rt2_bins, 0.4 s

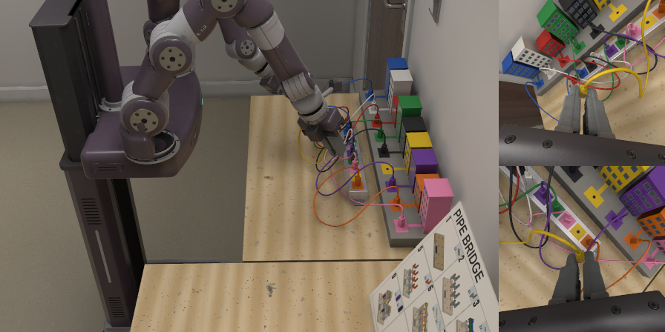R 497 -124 139, 43 11 -90, 78 -55 31, 11. L 427 61 189, 71 13 -69, -50 -60 -62, 11. Base. Camera 364 -1375 1049, -5 79 -61, 100 3 -5

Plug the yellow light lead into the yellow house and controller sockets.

0 196 151 124 180 123 138 255 171 52 110 53 130 157 255 128 128 128
